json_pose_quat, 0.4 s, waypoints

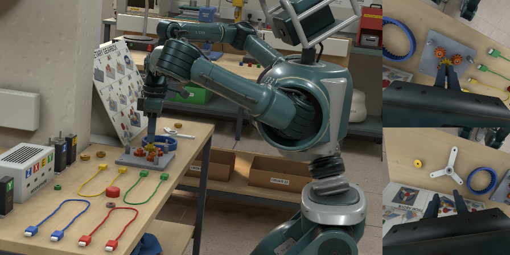R 470 -226 133, 1 0 -100, -45 89 0, 34. L 432 59 70, 0 0 -100, -17 99 0, 6. Base. Camera 38 1747 574, 16 -95 -26, -98 -19 9
{"right": {"position": [0.470, -0.226, 0.133], "rotation": [0.003, -0.233, 0.972, 0.000], "gripper": 0.034}, "left": {"position": [0.432, 0.059, 0.070], "rotation": [0.002, -0.086, 0.996, 0.000], "gripper": 0.006}, "base": [0.000, 0.000, 0.000]}

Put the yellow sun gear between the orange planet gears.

{"left": {"position": [0.432, 0.059, 0.054], "rotation": [0.003, -0.088, 0.996, 0.002], "gripper": 0.000}}
